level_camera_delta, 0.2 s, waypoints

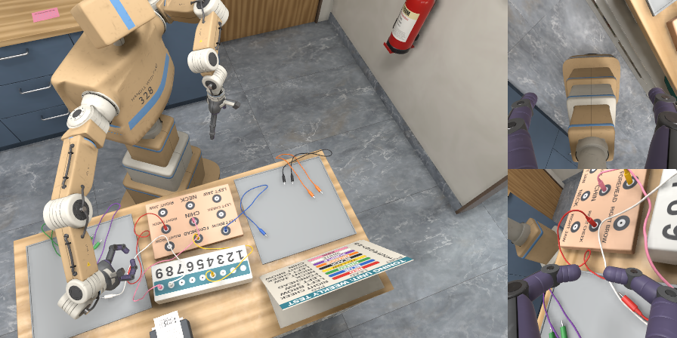R -364 1191 317, 37 59 72, 44 57 -69, 23, tips 0 -20 130, 0 19 130. L -97 1123 820, 0 100 0, -26 0 -97, 126, tips 0 75 146, 0 -74 147. Base. Camera 1310, 3 88 48, 100 -3 0

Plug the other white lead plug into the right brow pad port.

R476502468483493518499t500500500i500500500 L499500500 B500500500
